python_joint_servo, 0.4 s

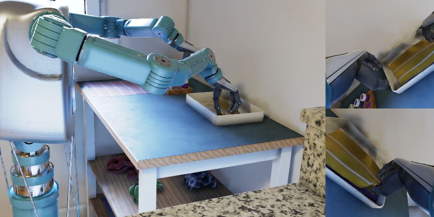R joints 78 13 -70 63 37 -66 49, 685 -87 43, 0 0 -100, 100 2 0, 32, tips 15 24 125, 21 71 126, 4 71 125. L joints 88 31 -77 92 40 -74 64, 650 135 137, 14 0 -99, -99 -2 -14, 43, tips 15 -18 124, 21 -75 125, 4 -76 125. Torso joints 247. Base. Camera 28 -1383 508, 29 91 -31, 95 -30 2
right.servo_j([1.361, 0.233, -1.224, 1.095, 0.645, -1.154, 0.863])
right.gripper.move(0.032)
right.move_thumb(0.015, 0.024, 0.125)
right.move_index(0.021, 0.071, 0.126)
right.move_middle(0.004, 0.071, 0.125)
left.servo_j([1.529, 0.538, -1.349, 1.598, 0.698, -1.293, 1.109])
left.gripper.move(0.043)
left.move_thumb(0.015, -0.018, 0.124)
left.move_index(0.021, -0.075, 0.125)
left.move_middle(0.004, -0.076, 0.125)
torso.move(0.247)
base.move(0.000, 0.000, 0.000)

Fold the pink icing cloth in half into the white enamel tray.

right.servo_j([1.396, 0.266, -1.200, 1.220, 0.640, -1.250, 0.897])
right.gripper.move(0.036)
right.move_thumb(0.015, 0.020, 0.125)
right.move_index(0.021, 0.074, 0.125)
right.move_middle(0.004, 0.074, 0.125)
